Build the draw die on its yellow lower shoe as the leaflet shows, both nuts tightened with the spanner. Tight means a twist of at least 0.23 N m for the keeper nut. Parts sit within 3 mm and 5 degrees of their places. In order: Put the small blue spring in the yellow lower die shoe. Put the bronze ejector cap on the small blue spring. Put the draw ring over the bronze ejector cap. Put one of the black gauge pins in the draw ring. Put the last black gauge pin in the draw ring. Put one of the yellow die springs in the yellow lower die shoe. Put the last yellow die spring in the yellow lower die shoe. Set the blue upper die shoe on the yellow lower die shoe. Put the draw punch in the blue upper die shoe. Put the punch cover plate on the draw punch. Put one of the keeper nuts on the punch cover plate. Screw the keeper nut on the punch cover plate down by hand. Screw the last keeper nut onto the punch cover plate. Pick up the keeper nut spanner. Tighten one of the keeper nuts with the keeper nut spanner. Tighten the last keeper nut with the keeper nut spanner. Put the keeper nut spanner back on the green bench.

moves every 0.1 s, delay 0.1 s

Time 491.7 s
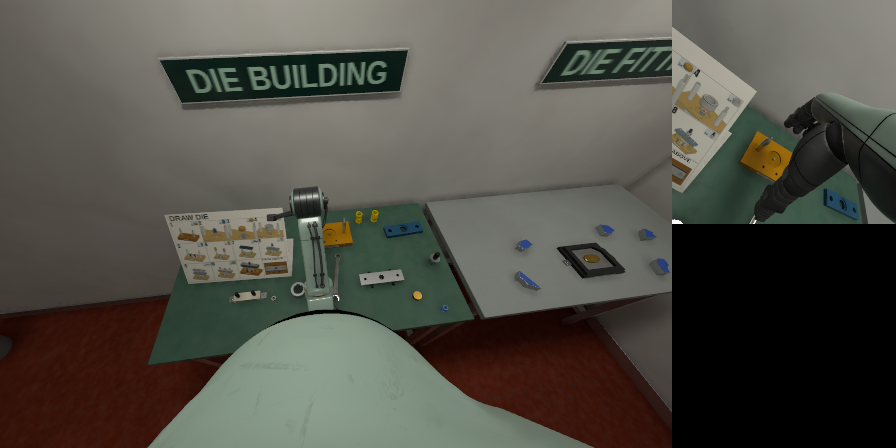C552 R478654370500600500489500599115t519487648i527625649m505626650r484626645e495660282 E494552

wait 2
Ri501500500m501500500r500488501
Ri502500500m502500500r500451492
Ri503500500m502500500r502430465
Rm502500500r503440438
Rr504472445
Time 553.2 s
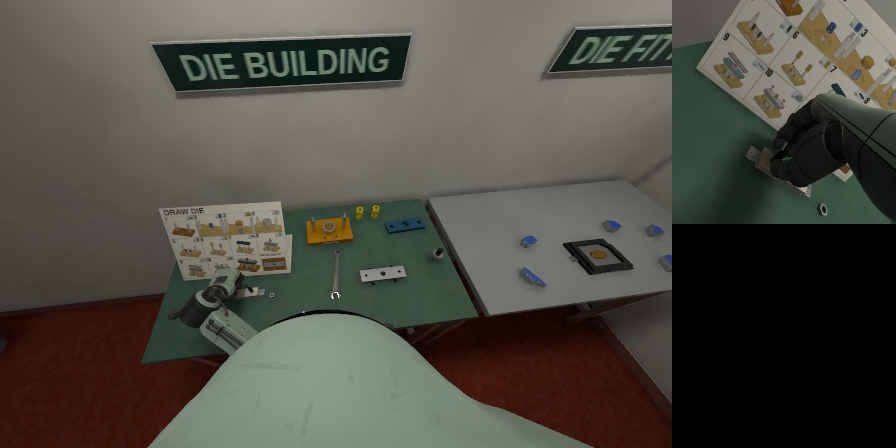C552 R408700326499600506486494599012t520540649i531572650m508571650r486548580e489667251 E494552

Rt500504500i500494500m500495500
Rt500505500i500494500m500495500
Rt500502499i499498499m500499499
Rt501506498i499498498m500498498r500500498
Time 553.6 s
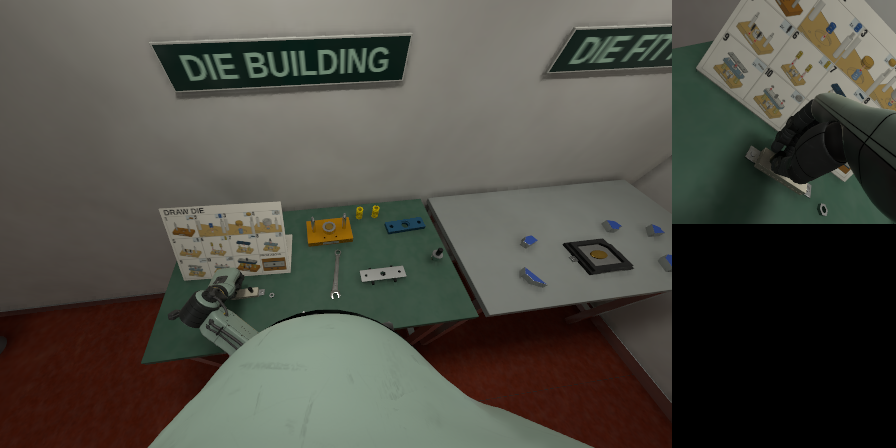C552 R408699326499600506486494599004t519543649i532566651m508567651r486548580e488667251 E494552

Rt501510497i498497498m500497498r500500496
Rt501511497i499495498m500496498
Rm500495498r500500496
Rt501509497i499494498r500500497
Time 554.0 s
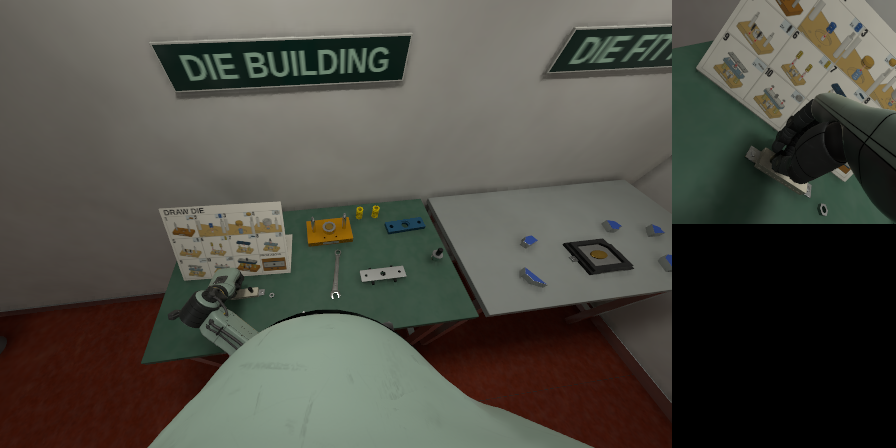C552 R408700326499600506486494599003t519544649i531567650m508567650r486548576e489667251 E494552

Rr500500497
Rr500501497
R500499500
R500492500r500501497
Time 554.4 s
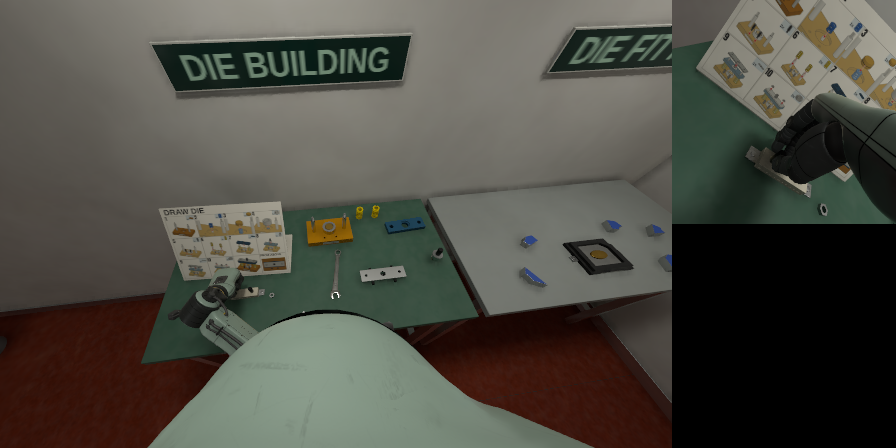C552 R408700326499600506486494599003t520544648i531566650m508567650r486549572e489667251 E494552

R500484500
R501477500r500501497
R505472501500501500500
R517467504500503500500
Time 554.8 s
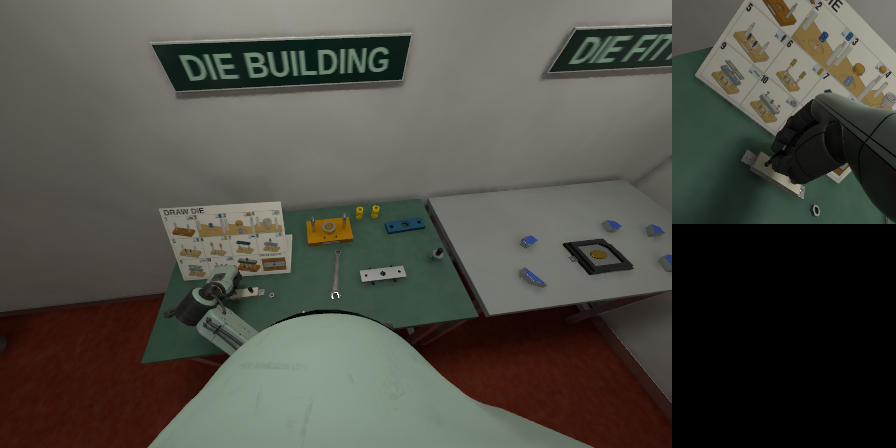C552 R409692326499600506486494599003t520544648i531566650m508567650r486550569e487667252 E494552

R529465508500505500500r500501498
R539472513499506499500
R545482518499507499500
R547490521500508499500
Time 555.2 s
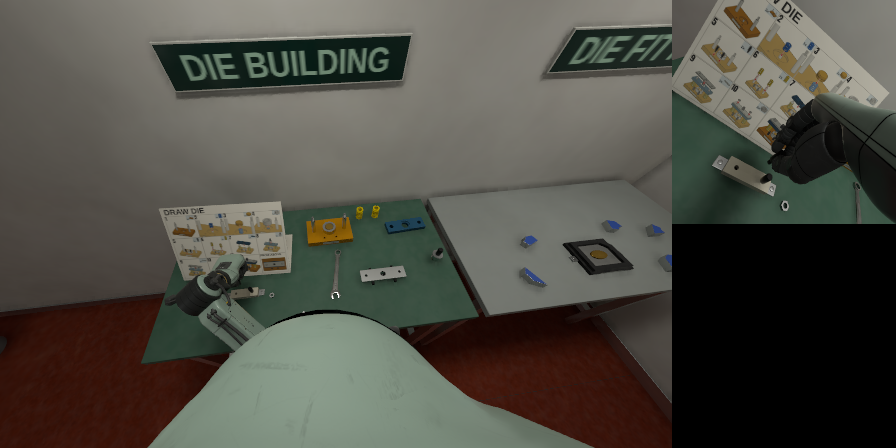C552 R422678331499600506494494600003t520544648i531566650m508567650r486551567e489667253 E494552

R547495523500509499500
R546499526500509499500
R545502528501509499500
R544504530501509499500
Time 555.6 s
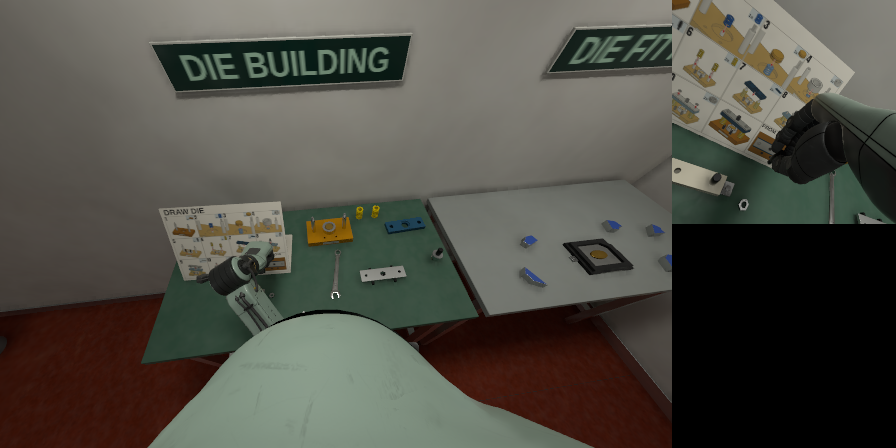C552 R443676341500600505507495600003t520544648i531566650m508567650r486551567e493667253 E494552

R542506532500508499500
R541508533500508500500
R540509534501508500500
R538510536501508499500
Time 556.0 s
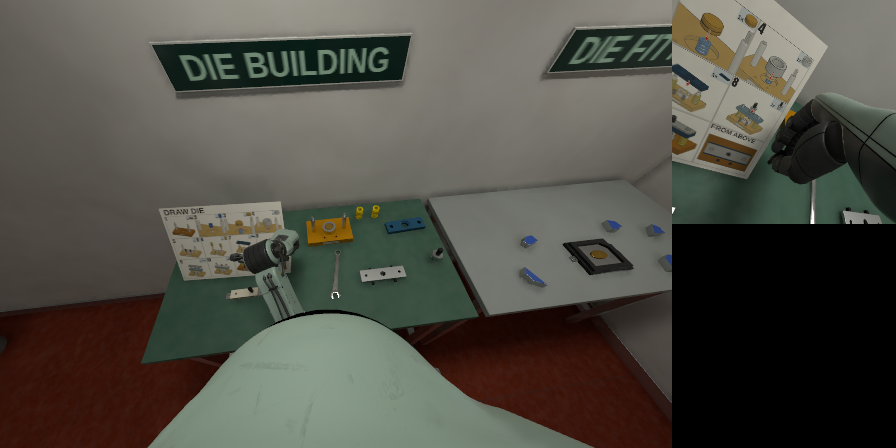C552 R461679355500600505519495598003t520544648i531566650m508567650r486551567e495667257 E494552

R537512537501509499500
R535513538501508499500
R533514539501507499500
R531515540501507499500
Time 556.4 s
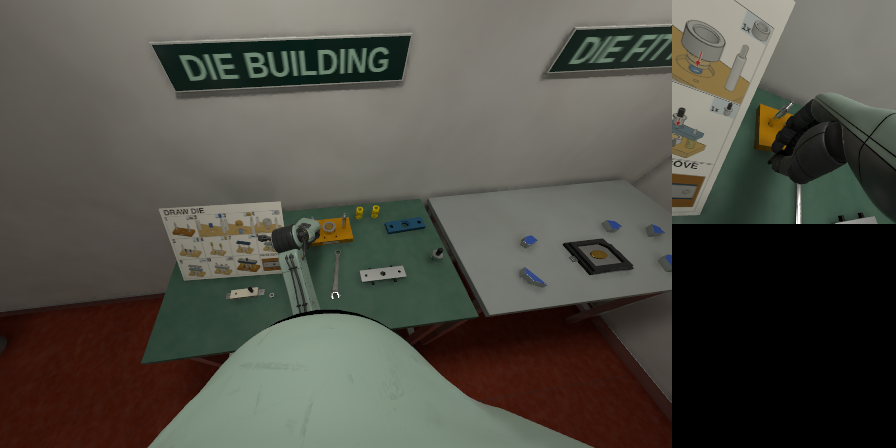C552 R477685372501600505530495595003t520544648i531566650m508567650r486551567e495665266 E494552

R528517539501507499500
R521517531501506500500
R514515521501504500500
R507509511
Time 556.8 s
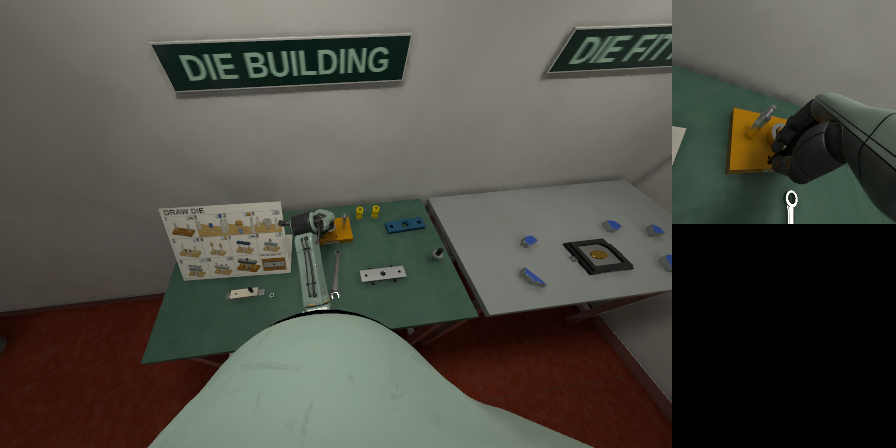C552 R488692387501600504539496592003t520544648i531566650m508567650r486551567e495663275 E494552

hold
hold
hold
hold
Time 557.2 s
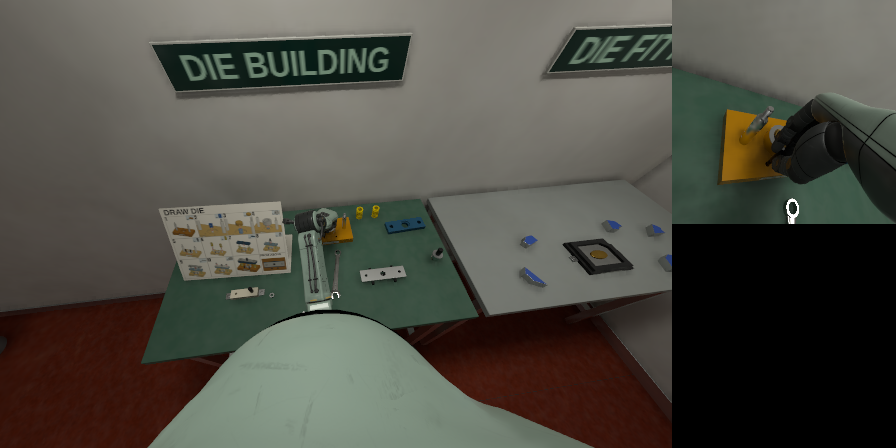C552 R489693389502600505540495592003t520544648i531566650m508567650r486551567e495663275 E494552

R500502500501500500500
R500504500
R500505500
R500505500
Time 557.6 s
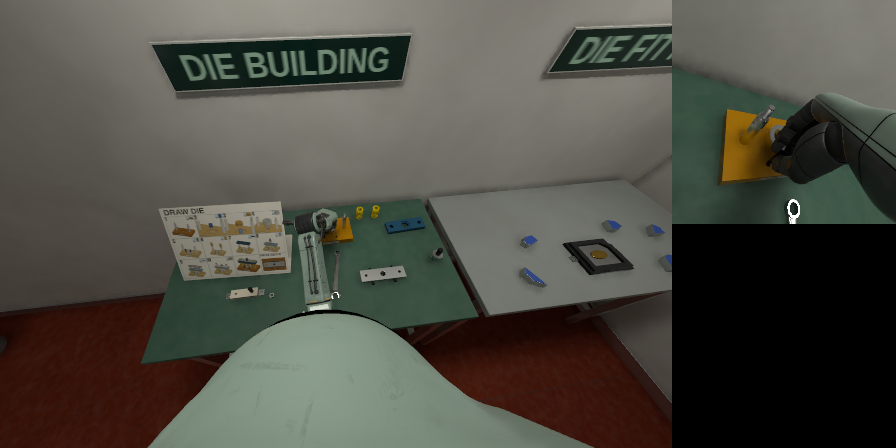C552 R489694389502600506540494592003t520544648i531566650m508567650r486551567e495663275 E494552

R500507500
R500509500
R500499500
hold
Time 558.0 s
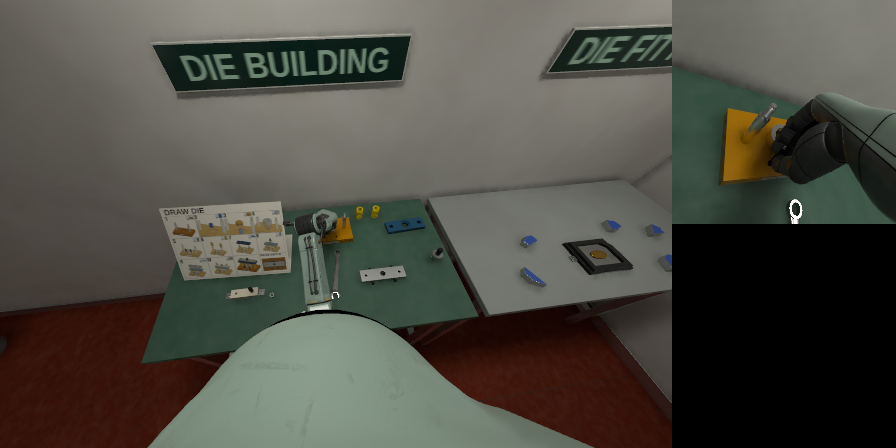C552 R489695389502600506540494592002t519544648i531566650m508566649r486551567e495663275 E494552

hold
hold
hold
hold
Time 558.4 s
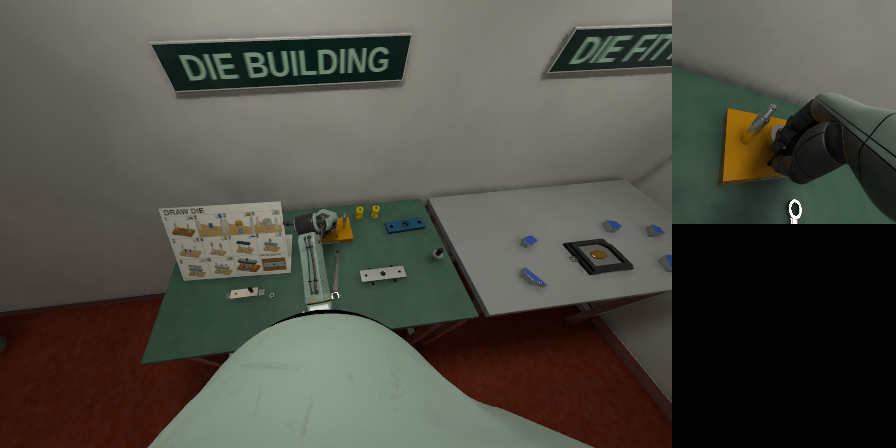C552 R489695389502600506540494592002t519544648i531566650m508566649r486551567e495663275 E494552

R501500500t501514495i498492497m499494497r500500501
R502500498t502518493i498490496m499492496
R502501498t502519493
R502504499
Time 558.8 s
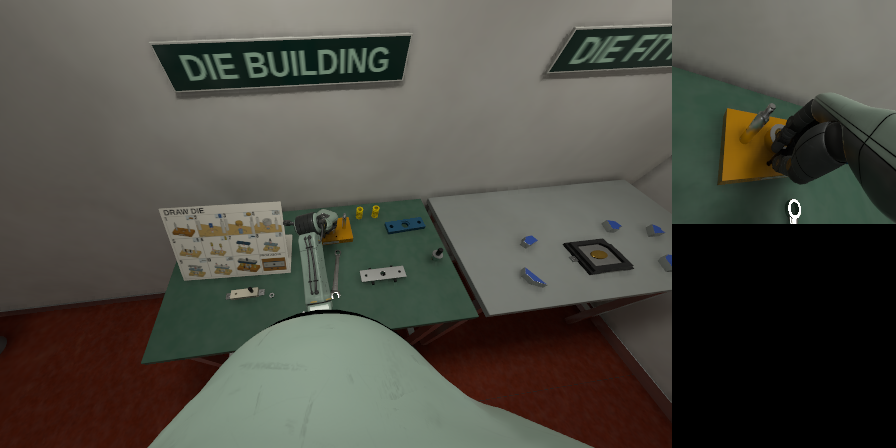C552 R490695388502600506540494592001t519545648i531566650m507566649r486551568e496663274 E494552

R501506499t502517494i497490496
R500505500i497489496
R500507500
R500510499
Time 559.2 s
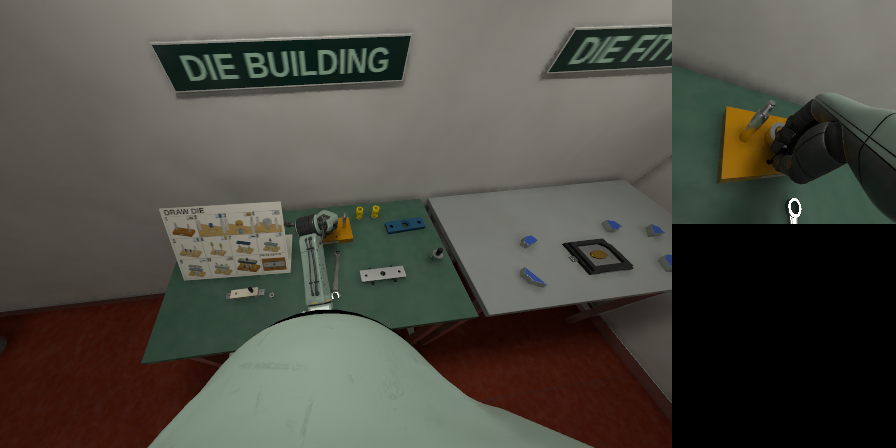C552 R490695389502600506540493592000t519547647i532566650m507564648r486551568e496663274 E494552

R500500500
hold
hold
hold
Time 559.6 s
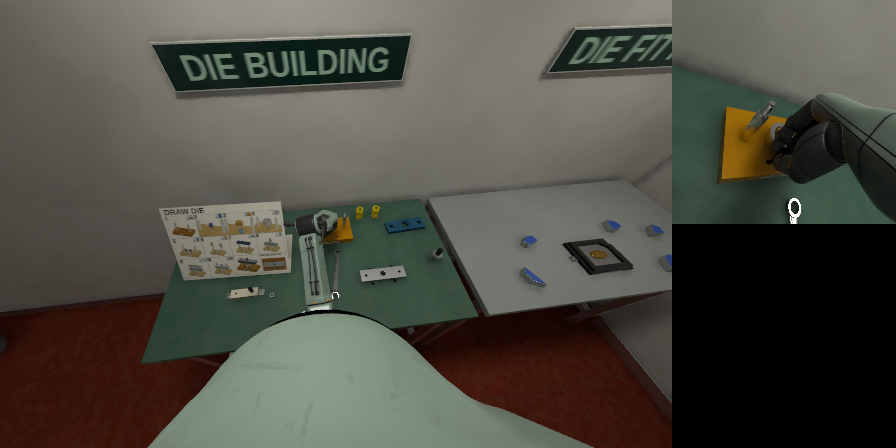C552 R490695388502600506540494592000t519548647i532567650m507564648r486551568e496663274 E494552

hold
hold
R499500500
R498500500
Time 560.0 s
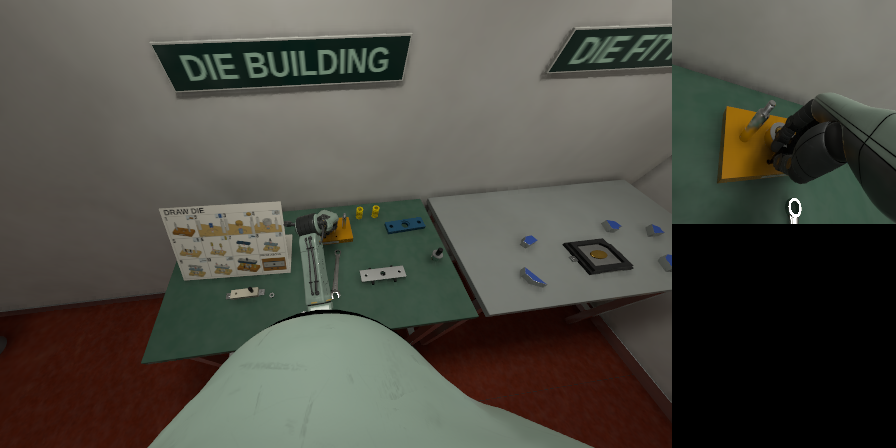C552 R490695389502600506540494592000t519548647i532567650m507564648r486551568e496663274 E494552

R497500500
R498502500
R499503500
R499504500
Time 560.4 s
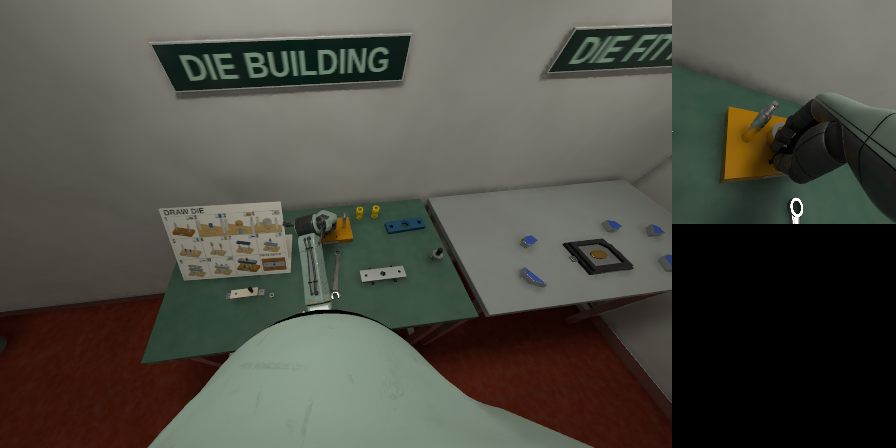C552 R489696389502600506540494592000t519548647i532567650m507564648r486551568e496663274 E494552

R500505500
R500505500
R500504500
hold
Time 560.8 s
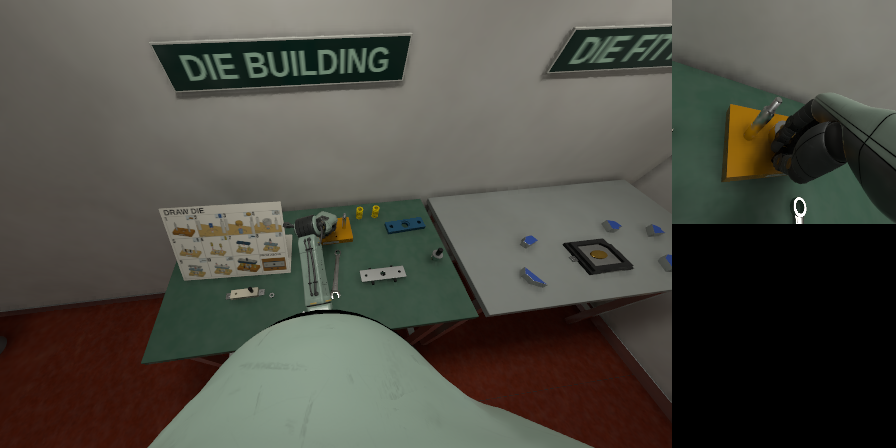C552 R489698389502600506540494592000t519548647i532567650m507564648r486551568e496663274 E494552

hold
hold
Rt502515495i497490497
Rt501507498i498495498m501499499r500498504
Rt501498500i498501499m501504501r500497509
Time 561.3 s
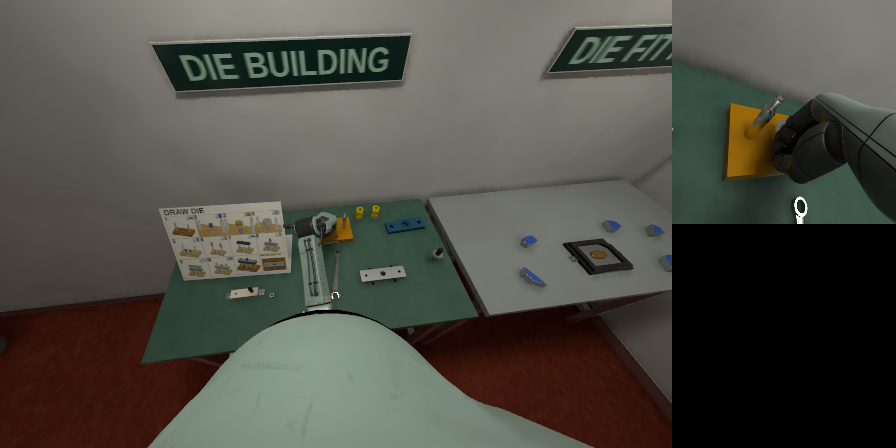C552 R489698389502600506540494592000t519547647i532567650m507564648r486551568e496663274 E494552

Rt500494501i499504499m501507501r500500508
Ri498503500m501507502r500499507
Rt500495501m501507502r500499504
R500495500t500498501m500506502
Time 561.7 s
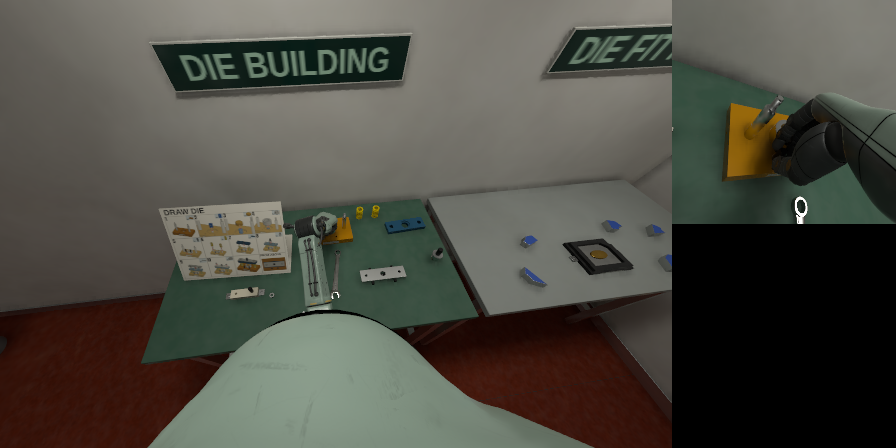C552 R489698389502600506540494592008t519542648i531571650m508568649r486549578e496663273 E494552

R500485500t500500501m500506502
R497476495t500498500i500503500m500504501
R491470483499499500500t500495500i500506500m500505500
R484472471499497500500t500492499i500508499m500505499
